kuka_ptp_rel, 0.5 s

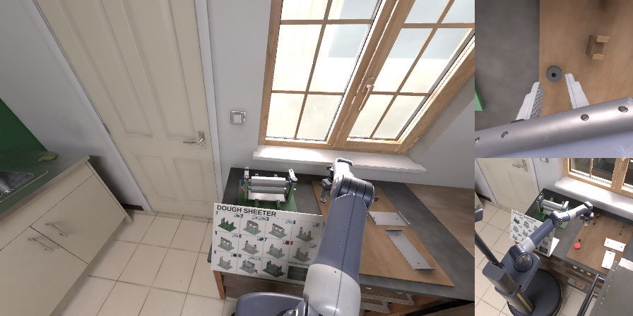R joints 25 79 27 0 75 -46, 662 -285 71, 0 1 -100, 34 -94 -1, 37. Torso joints 559. Base. Camera 28 161 798, 78 8 -61, 10 -99 0

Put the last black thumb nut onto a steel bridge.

PTP_REL {A1 -0.02, A2 0.01, A3 0.15, A4 -0.01, A5 -0.09, A6 0.02}
GRIP(40.2)
